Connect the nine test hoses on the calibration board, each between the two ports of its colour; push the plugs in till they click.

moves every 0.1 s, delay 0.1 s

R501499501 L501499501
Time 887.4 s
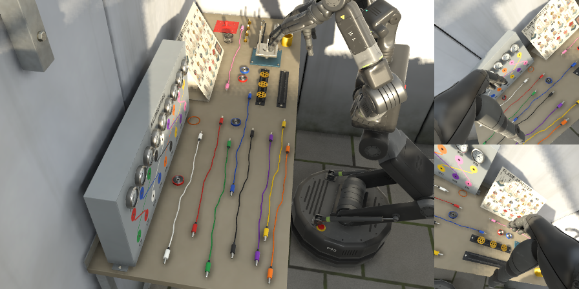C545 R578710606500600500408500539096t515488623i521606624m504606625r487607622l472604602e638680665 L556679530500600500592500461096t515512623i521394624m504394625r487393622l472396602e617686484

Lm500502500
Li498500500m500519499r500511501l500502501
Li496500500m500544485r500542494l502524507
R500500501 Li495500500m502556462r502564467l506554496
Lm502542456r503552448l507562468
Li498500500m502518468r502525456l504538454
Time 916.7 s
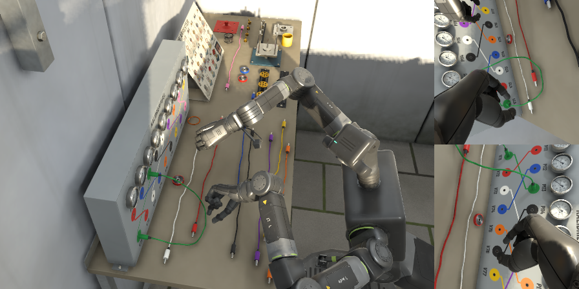C545 R486764512457575550425500434009t515530624i515564625m507543574r490540566l478539559e574737562 L495762435444571458548486413009t515470624i515436626m506457574r490460566l479461559e547743357

R514517552504521498500e513501513 L506505536499479501500
R514515550504521500500 L498512536500479504500
R513516549504520502500 L490519535500479506500
R513515548504520504500 L484523535500480507500e486499559
R513516549504520504500 L482525535500480507500e488504560
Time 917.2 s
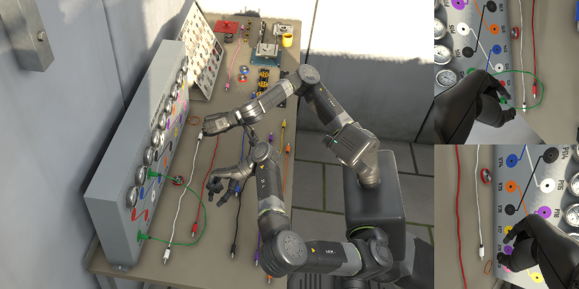C545 R493772537478572565407504464009t515530624i515564625m507543574r490540566l478539559e581738570 L496767451459569440576488436009t515470624i515436626m506457574r490460566l479461559e539735384

R513515548504520504500 L482524535501480507500e491508561
R513516548504521504500 L482525535501480508500
R513515548504521504500 L481524534500480508500
R513514546504520504500e508508509 L482523533500480507500
R512513542504518503500 L484521530501482506500e500534558
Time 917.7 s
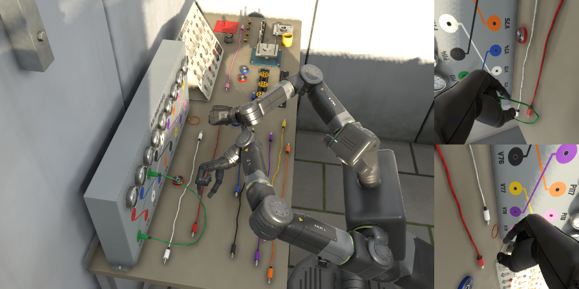C545 R500780562497567574400498498009t515530624i515564625m507544574r490540566l478539559e587743576 L487779468474565428594499465009t515470624i515436626m506457574r490460566l479461559e535739413

R509509533504514503500 L488516523501486505500e501534545
R506506522503510502500 L492511514500491504500e501529531
R504502510 L496505506500495502500
hold
hold
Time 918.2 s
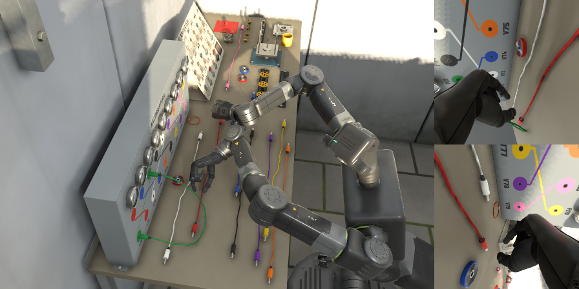C545 R504784574508564576401494515009t515530624i515564625m507543574r490540566l478539559e589746579 L483786477485564425599504483009t515470624i515436626m506457574r490460566l479461559e536752433

hold
R500499499
hold
hold
L502498497
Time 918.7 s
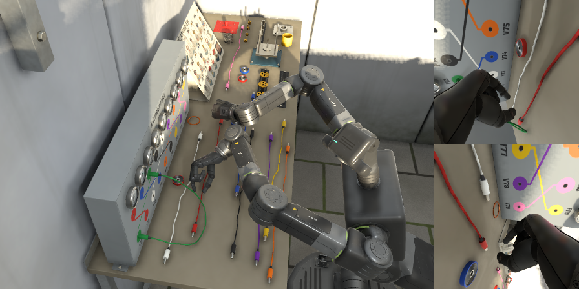C545 R504784574508564576401495515009t515530624i515564625m507543574r490540566l478539559e589746579 L483786477484564425598504483009t515470624i515436626m506457574r490460566l479461559e536752433

L503497496
hold
hold
R501499499 L502499499
hold
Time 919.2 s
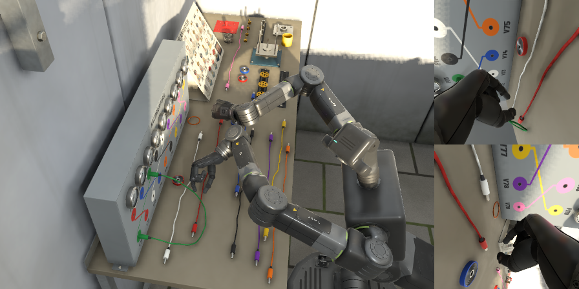C545 R504784574508564576401495515009t515530624i515564625m507544574r490540566l478539559e589746579 L483785477484564425598504483009t515470624i515436626m506457574r490460566l479461559e536751432

hold
R500504500500501500500
R498511501
R497520503500501500500
R496525503500501500500
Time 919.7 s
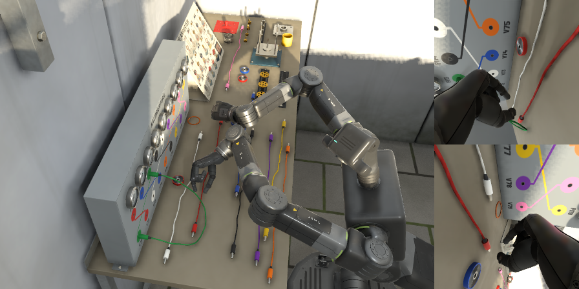C545 R503787575509564576401495516009t515530624i515564625m507544574r490540566l478539559e588747579 L483785477484564425598504483009t515470624i515436626m506457574r490460566l479461559e536751432

R498525502
R499521500500501500500
R501513499
R501507499
R501502499
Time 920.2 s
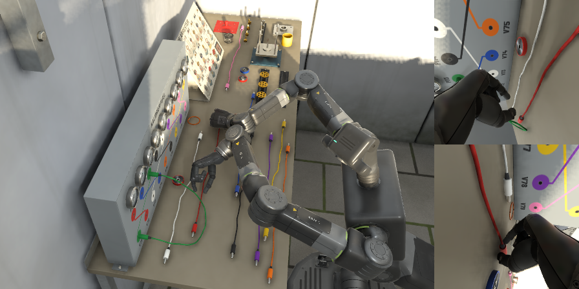C545 R502797576510564576402495518009t514530624i515564625m507543574r490540566l478539559e586751579 L483785477484564425598504483009t515470624i515436626m506457574r490460566l479461559e536751432

hold
hold
R501500500t502502500i500498500
R501499500t502504500i500496500
R501498500i500496500
Rt502505500i500495500
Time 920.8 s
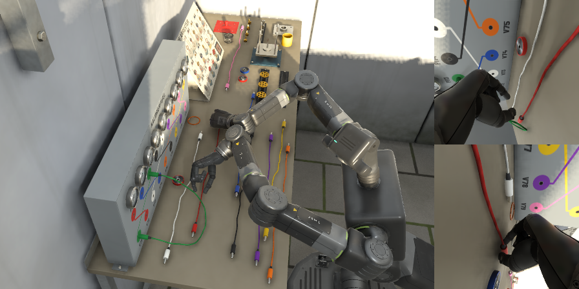C545 R503797576510564576402495518006t513531624i515562625m507544574r490540566l478539559e586752579 L483785477484564425598504483009t515470624i515436626m506457574r490460566l479461559e536751432

Rt502504500i501495500
Rt502502499i500498499
Rt502507498i501493498m500500499r500500499l501500499
Rt502508497i501492497m500500497r500500497l501501497
Rt502507498i501494498
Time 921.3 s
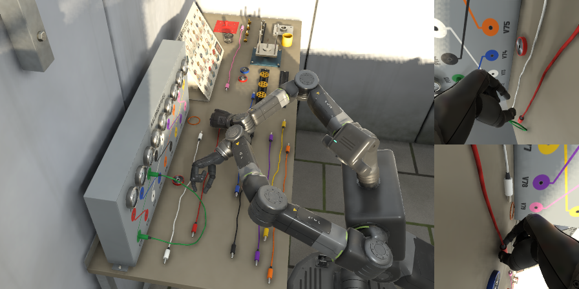C545 R503797576510564576402495518003t514533624i516559625m507544573r490540565l479539559e586752579 L483785477484564425598504483009t515470624i515436626m506457574r490460566l479461559e536751432

Rt502507498i501494498m500500497r500500497
Rm500500497r500500497l500500498
R500498497m500500497l500500498
R500498496m500500497r500500497l500500498
Rm500500497l500501498
hold
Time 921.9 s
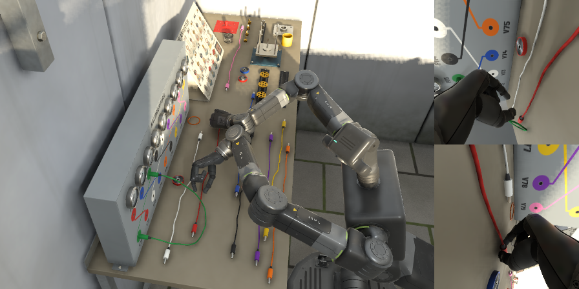C545 R502797576510564576402495518003t514534624i516559625m507544568r490540560l479540555e585751579 L483785477484564425598504483009t515470624i515436626m506457574r490460566l479461559e536751432

Rm500500497r500501498l500501498
hold
R501498499
R501495500
R502491503
R503488510e507497503
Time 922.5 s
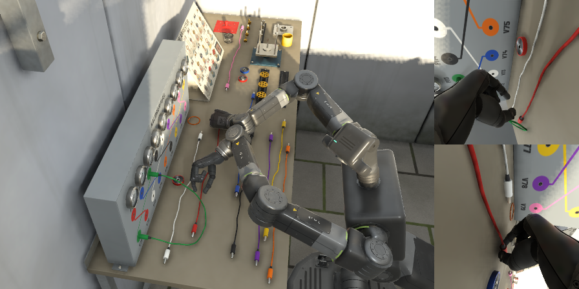C545 R502797575510564576402495518003t514534624i516559625m507544564r490541558l478541552e585751579 L483785477484564425598504483009t515470624i515436626m506457574r490460566l479461559e536751432

R504488517e511498506
R504491524e513501508
R505494528e516504510
R506496531e518505511
R506497532e516507510
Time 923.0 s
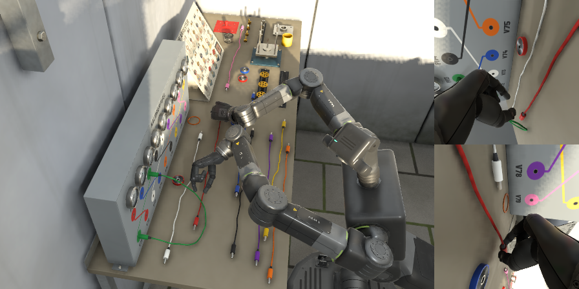C545 R504793584510564576402495518003t514534624i516559625m507544564r490541558l478541552e591751582 L483785477484564425598505483009t515470624i515436626m506457574r490460566l479461559e536751432

R505497532e517504509
R506497531e515505508
R506497530t500507498r500501500
R505497527
R503498520
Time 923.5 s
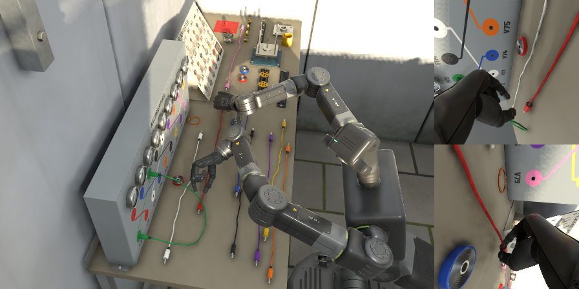C545 R506792600510564576402495518003t514534624i516559625m507544564r490541558l478541552e599753586 L483785477484564425598504483009t515470624i515436626m506457574r490460566l479461559e536751432

R503497513
hold
hold
hold
hold
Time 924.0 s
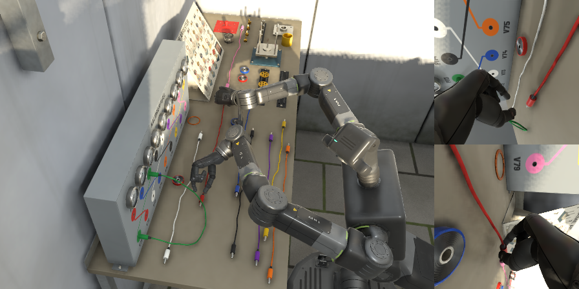C545 R507792606510564576402495518003t514534624i516559625m507544564r490542558l478541552e602755588 L483785477484564425598504483009t515470624i515436626m506457574r490460566l479461559e536751432

L502504500500501501500
L503510502500502501500
L505519503500502501500
L505523503500502500500
L504523501
L502519500500501500500
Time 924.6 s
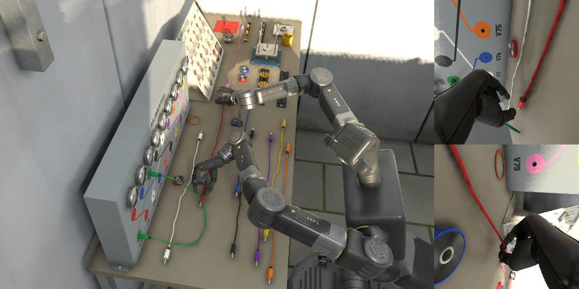C545 R507792606510564576402495518003t514534624i516559625m507544564r490542558l478541552e602755588 L484792478482564425598505481009t515470624i515436626m506457574r490460566l479461559e535755432

L501512499e497515500
L501506499e498513500
L501502498e499508500
Le500504501
Lt503501500
